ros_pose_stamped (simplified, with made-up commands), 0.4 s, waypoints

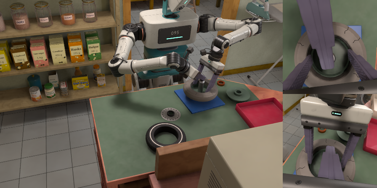R 452 42 142, -17 76 -63, 98 22 1, 0. L 450 45 80, 7 -31 -95, -97 -23 0, 92. Base. Camera 1494 -623 965, -75 24 -62, 29 96 1
right_pose: {position: {x: 0.4516, y: 0.0420, z: 0.1421}, orientation: {x: -0.562, y: -0.706, z: -0.272, w: 0.335}}
right_gripper: {position: 0.0000}
left_pose: {position: {x: 0.4496, y: 0.0448, z: 0.0804}, orientation: {x: 0.772, y: -0.614, z: 0.128, w: 0.101}}
left_gripper: {position: 0.0916}
base: {forward: 0.0000, left: 0.0000, turn_left: 0.000}

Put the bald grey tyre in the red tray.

right_pose: {position: {x: 0.4512, y: 0.0410, z: 0.1222}, orientation: {x: -0.565, y: -0.707, z: -0.266, w: 0.332}}
left_pose: {position: {x: 0.4494, y: 0.0437, z: 0.0980}, orientation: {x: 0.772, y: -0.614, z: 0.128, w: 0.102}}
left_gripper: {position: 0.1056}
